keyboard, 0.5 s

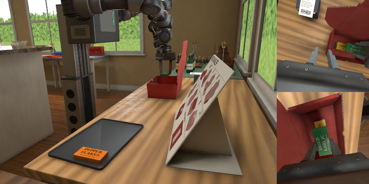R 159 214 1230, 0 100 0, -95 0 31, 44. L 179 137 1406, 32 94 -11, -32 0 -95, 30. Base. Camera 1146, -1 26 96, 100 3 0

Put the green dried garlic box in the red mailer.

R> d1 f64 x10
